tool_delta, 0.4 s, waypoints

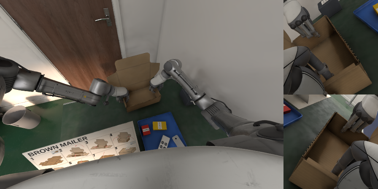R 99 677 456, 1 100 0, -95 1 -30, 7, tips 15 32 134, 19 56 132, 6 54 75, -11 47 60. L -120 676 376, -1 100 0, -92 -1 -40, 3, tips 16 -37 133, 24 -61 136, 7 -50 67, -11 -46 60. Base. Head -9 57. Camera 728, 0 84 54, 100 0 0

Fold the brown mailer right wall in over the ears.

R500498498499500500505t499497500i499504500m500499499r500500500 L500501499500500500510t499508500i497490499m500502506r500502505 B500500500 E499500
